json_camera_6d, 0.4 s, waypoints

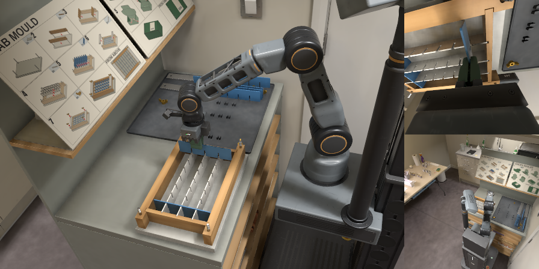R -16 31 1244, 10 74 67, 33 -66 68, 2. Base. Camera 968, -10 -74 -67
{"arm": {"position": [-0.016, 0.031, 1.244], "rotation": [-0.938, -0.154, 0.311, 0.333, -0.657, 0.677], "gripper": 0.002}, "base": [0.000, 0.000, 0.000]}

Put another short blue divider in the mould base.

{"arm": {"position": [-0.015, 0.040, 1.252], "rotation": [-0.938, -0.155, 0.311, 0.333, -0.657, 0.677], "gripper": 0.000}, "base": [0.000, 0.000, 0.000]}
